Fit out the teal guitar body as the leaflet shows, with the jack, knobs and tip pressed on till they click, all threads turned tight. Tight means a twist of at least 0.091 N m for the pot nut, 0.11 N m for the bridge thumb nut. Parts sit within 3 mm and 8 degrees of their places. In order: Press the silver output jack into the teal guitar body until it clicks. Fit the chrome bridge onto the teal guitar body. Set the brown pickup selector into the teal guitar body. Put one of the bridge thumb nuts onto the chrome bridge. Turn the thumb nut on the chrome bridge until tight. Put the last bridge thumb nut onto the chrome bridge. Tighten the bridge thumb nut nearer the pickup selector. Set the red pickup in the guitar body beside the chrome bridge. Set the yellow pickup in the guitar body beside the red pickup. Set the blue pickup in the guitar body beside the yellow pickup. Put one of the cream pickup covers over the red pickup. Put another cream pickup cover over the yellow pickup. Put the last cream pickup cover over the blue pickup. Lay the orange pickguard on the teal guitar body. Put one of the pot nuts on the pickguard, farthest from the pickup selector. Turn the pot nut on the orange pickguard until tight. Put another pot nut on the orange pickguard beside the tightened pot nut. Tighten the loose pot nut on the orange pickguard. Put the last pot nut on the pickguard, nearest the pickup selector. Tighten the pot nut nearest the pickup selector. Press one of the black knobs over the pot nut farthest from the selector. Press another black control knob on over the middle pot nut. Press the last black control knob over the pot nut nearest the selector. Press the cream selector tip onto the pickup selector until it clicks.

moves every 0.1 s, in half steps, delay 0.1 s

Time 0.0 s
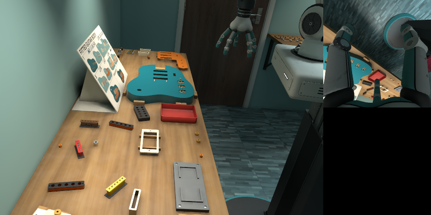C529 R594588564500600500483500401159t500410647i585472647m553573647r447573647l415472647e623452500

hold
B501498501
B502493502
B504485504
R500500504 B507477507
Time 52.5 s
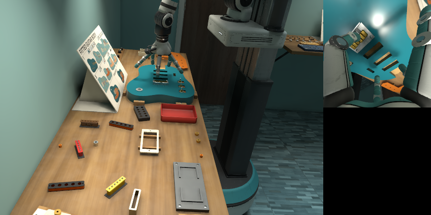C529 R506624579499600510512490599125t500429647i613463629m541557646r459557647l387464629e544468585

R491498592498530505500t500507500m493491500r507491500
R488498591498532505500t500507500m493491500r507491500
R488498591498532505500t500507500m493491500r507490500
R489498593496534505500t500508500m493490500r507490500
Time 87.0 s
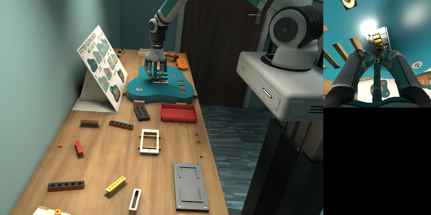C529 R501631565500600500409500458020t500483647i517494647m510514647r490514646l483494646e548498509

R502498499502394499500
R501498497500394500500
R502498499500394500500
R502498499500394500500
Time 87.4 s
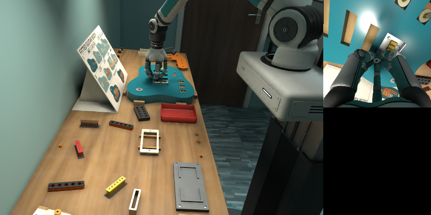C529 R501631566500600500465500406020t500483647i517494647m510514647r490514646l483494646e548498509

R504498498500394500500
R503498496500408500500
R501498497501446502500
R502498499
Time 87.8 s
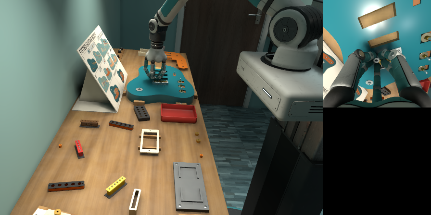C529 R501631565500600500543500410019t500482647i517494647m510514647r490514646l483494646e548498508

hold
hold
R502498499t500503500i498501500m499498500r501499500l502501500
R503498501t500505500i495502500m497496500r502496500l504502500
R503500501t500505500m497496500l504502500
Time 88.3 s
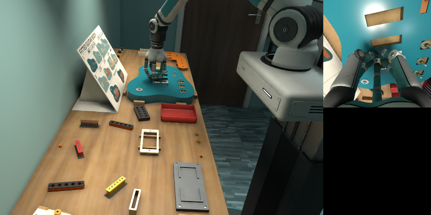C529 R501631566500600500545500411019t500483647i516494647m510514647r490514646l484494646e548498509

Rt500500499i495502500m497496500r503496500l505502500
Ri495502500m500499500r500501500l500500499
R502502499500506500500t500504498i497501498m498497498r502497498l504501498
R502502499500544500500t500508498i494502496m496494496r504494496l508503496
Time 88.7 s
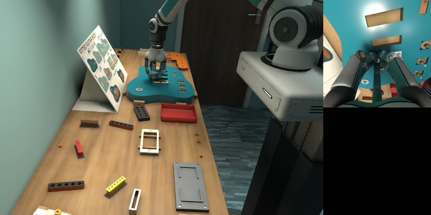C529 R501631566500600500545500411014t500485647i512496648m508511647r491512647l485495648e548498509

R501502497500582500500t500507498i494502495
R501500497500602500500l508502496
R501500497500608500500i495503497m494497497l507500496
R502500499500608500500
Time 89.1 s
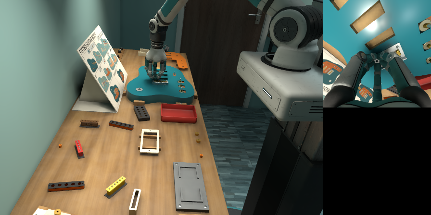C529 R501631566500600500498500400012t500487647i512496646m509510647r493513647l486497647e548499509

R502500499500608500500
R502500499500608500500
R502500499500608500500
R502500499500608500500
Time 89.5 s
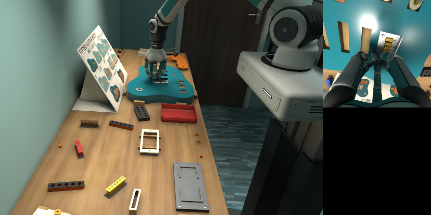C529 R501631566500600500422500438012t500487647i512496646m509511647r492513647l486496646e548499509

R502500499500608500500
R502500499500606500500i496503498m494496497r502493497
R502500499500606500500
R503500501501608502500
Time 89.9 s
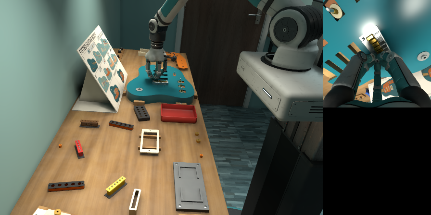C529 R501631566500600500401500510012t500487647i512496646m508512647r492513647l487496646e548499509

R503500501503608501500
R503500501500608500500
R503502501500608500500t501506497m494494496l505501498
R503502501500608500500i495503497r502492496
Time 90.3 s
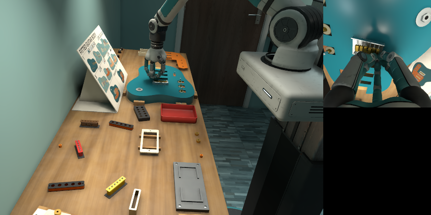C529 R501631566500600500429500571012t500487647i513496647m508512647r493512647l487496646e548499509

R503500501501608502500
R503500501501608502500
R503500501500608500500
R504502500500608500500
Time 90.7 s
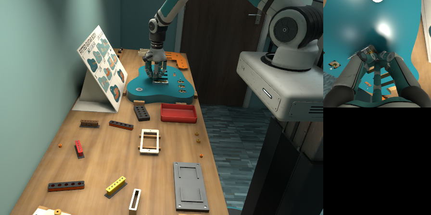C529 R501631566500600500510500600012t500487647i513496647m508512647r492512647l487496647e548499509

R504500500500608500500
R504500500500608500500t501506497m495494496r502494497l504502498
R504500500502608499500
R504500500502608499500
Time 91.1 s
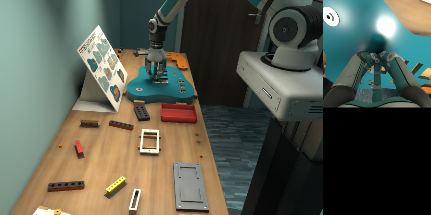C529 R501631566500600499570500571012t500487647i513496647m508512647r492511646l487496646e548499509

R504500498501608502500
R504500498501608502500
R504500498500606500500
R504500498500606500500
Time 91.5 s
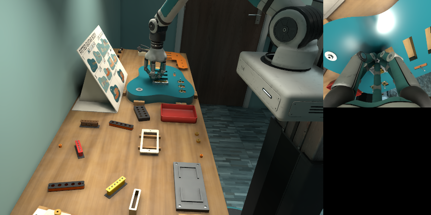C529 R501631566500600500600500491012t500486647i512496647m508511647r493512646l486497647e548499509

R504500498500598500500
R504500498500560500500
hold
hold
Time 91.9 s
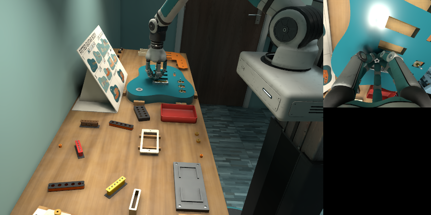C529 R501631566500600500581500441012t500486647i512496647m508511647r493512646l486496647e548499509

R504500498502500499500m496494496l506501497
R504496498t500503499i498502499m498497499r500497499l503500499
R504492498500494500500t500499500i501500500m500501500r501500500l500501500
R504492498500456500500m500501500r500501500l499500500
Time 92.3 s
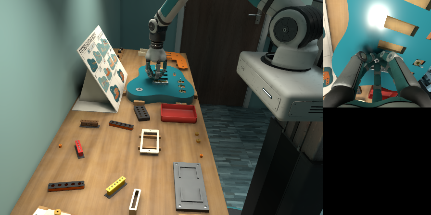C529 R501631566500600500580500440012t500486647i512496647m508511647r492512646l486496647e548499509

R504494498500416500500
R503496496500398500500t500500499i501499499m501501499r499501499l499500499
R501498497500396500500t500499500i502499500m502502500r499502500
R502498499500394500500t500497499i503498500m502503500r498502500l497500499
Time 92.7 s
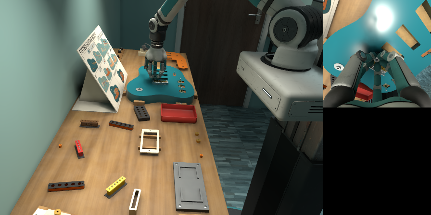C529 R501631566500600500600500495015t500484647i514496647m508512646r492513646l484495647e548498508

R502498499500394500500r499501500l498500500
R502498499500394500500m501501500
R502498499500394500500i501500500
R502498499500394500500t500501500r499500500l501499500
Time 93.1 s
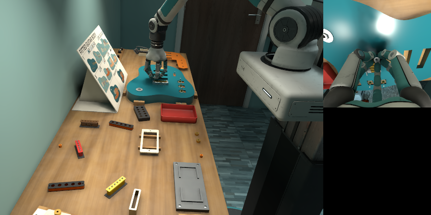C529 R501631566500600500581500559020t500482647i516494647m510514647r491514646l482495647e548498509

R504498498500394500500
R503498496500394500500
R501498497500394500500
R502498499500394500500
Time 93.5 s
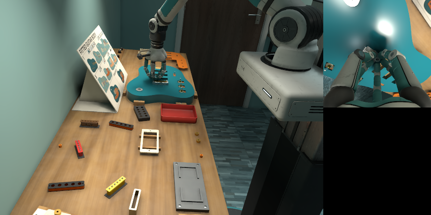C529 R501631566500600500506500600020t500482647i517494647m510514647r490514646l483494647e548498508

R502498499500394500500
R502498499500394500500
R501498497500394500500
R504498498500394500500
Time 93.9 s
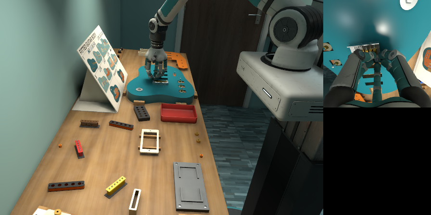C529 R501631566500600500434500575020t500483647i517494647m510514647r490514646l483494647e548498509

R504498498500394500500
R502496499500394500500
R501498497500394500500
R501498497500394500500
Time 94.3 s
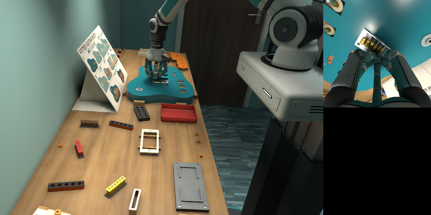C529 R501631566500600500401500517020t500483647i517494647m510514647r490514646l483494647e548498509

R502498499500396500500
R502498499502396499500
R504498498502394499500
R503498496500394500500
